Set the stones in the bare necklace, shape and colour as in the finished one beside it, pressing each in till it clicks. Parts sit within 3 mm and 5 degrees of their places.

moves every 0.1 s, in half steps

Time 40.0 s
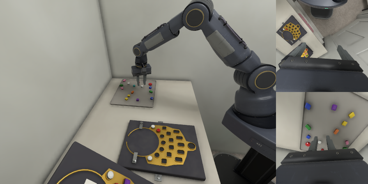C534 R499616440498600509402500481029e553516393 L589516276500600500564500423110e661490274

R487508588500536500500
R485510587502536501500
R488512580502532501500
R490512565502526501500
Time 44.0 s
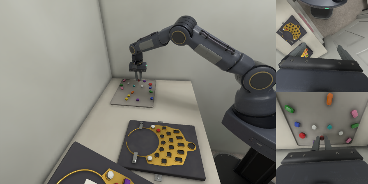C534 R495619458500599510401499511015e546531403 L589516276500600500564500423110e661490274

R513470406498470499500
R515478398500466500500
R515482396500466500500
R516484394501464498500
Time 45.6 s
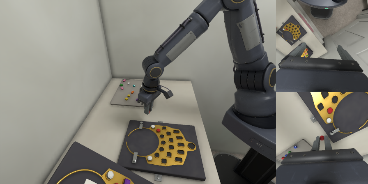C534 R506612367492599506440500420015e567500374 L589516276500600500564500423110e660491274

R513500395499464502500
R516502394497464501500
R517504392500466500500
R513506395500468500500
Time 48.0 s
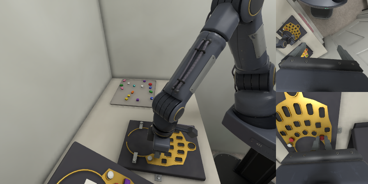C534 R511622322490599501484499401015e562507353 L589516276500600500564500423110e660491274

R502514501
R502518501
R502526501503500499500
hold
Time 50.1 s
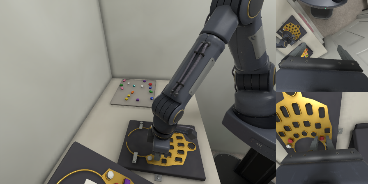C534 R511623322490600502484500401025e561507352 L589516276500600500564500423110e660491274

hold
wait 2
R502488501
R502476505
R499468528
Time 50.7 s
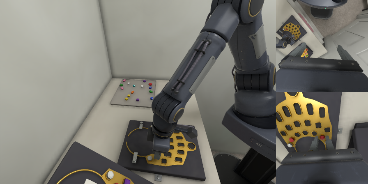C534 R511621323491600502484500401024e562506353 L589516276500600500564500423110e660491274

R498466558
R496474587498504499500
R493482605499506497504
R492488614499506497500
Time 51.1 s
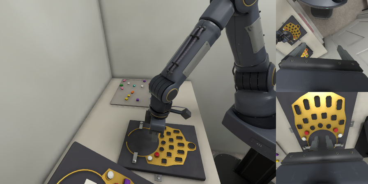C534 R510615340491600501481500402024e565502365 L590516276500600500564500423110e660491274

R493490614501504498500
R494494612501504498500
R492494614500506496500
R492496612500506496500
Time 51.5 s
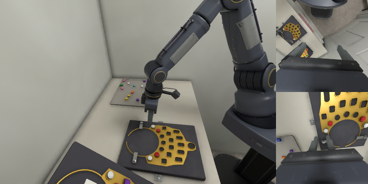C534 R508614364494600501478500402028e567501376 L589516276500600500564500423110e660491274

R492498614501504498500
R495500611501504498500
R493500610501506498500
R492500612501506498500
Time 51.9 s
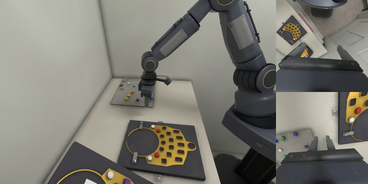C534 R506614389495600501474500403028e566502385 L589516277500600500564500423110e660491274

R492500612499506497500
R492502612
R492504612501504498500
R493504610501506498500
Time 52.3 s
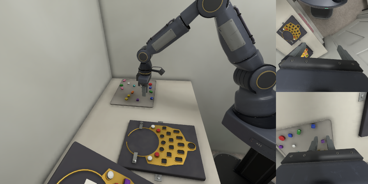C534 R504615413497600501471500404028e562507392 L589516277500600500564500423110e660491274

R494506612499506497500
R493508610499504497500
R494510608501504498500
R495512595500506500500
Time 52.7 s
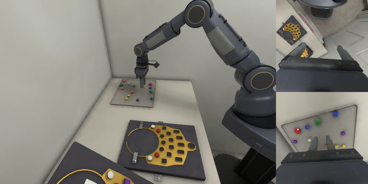C534 R502617438500600500467500405028e557516401 L589516277500600500564500423110e660491274

R495514578
R497512555500502500500
R500510537
R501504518
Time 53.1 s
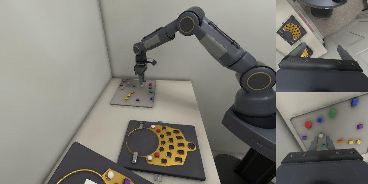C534 R501620451500600499465499406028e553523407 L589516277500600500564500423110e660491274

hold
hold
hold
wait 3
R503498497
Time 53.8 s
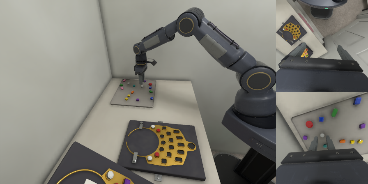C534 R501621451500600500465500406028e553524407 L589516277500600500564500423110e660491274

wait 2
R502496501
R502500501
R502512501
R502524501
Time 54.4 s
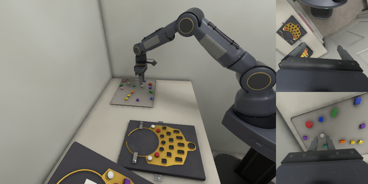C534 R501622451500600500465500406028e553524407 L589516276500600500564500423110e660491274

R502524501
R503520499
R503514499
R503506499
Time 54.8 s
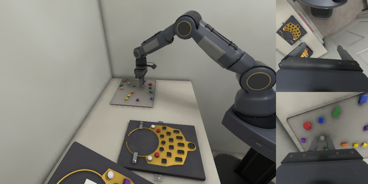C534 R501627451500600500465500406028e552527408 L589516277500600500564500423110e660491274

hold
hold
R502498501502500501471
hold
R503498499500500500500
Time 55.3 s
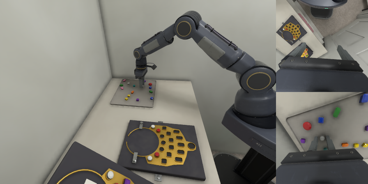C534 R501627451500600500465500406028e551527408 L589516276500600500564500423110e660491274

R503498499
hold
hold
hold
hold
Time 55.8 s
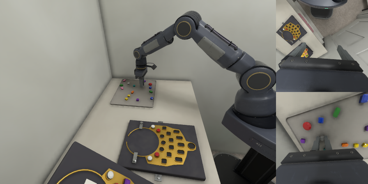C534 R501627451500600500465500406015e551527408 L589516277500600500564500423110e660491274

R502486501
R502472496
R506458476
R511454453500502500500
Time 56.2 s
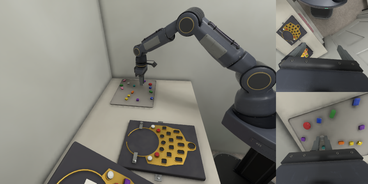C534 R501621448500600500465500406015e553523406 L589516277500600500564500423110e660491274

R516458426500504500500
R520468406500506500500
R520476396500506500500
R521480394498506499500
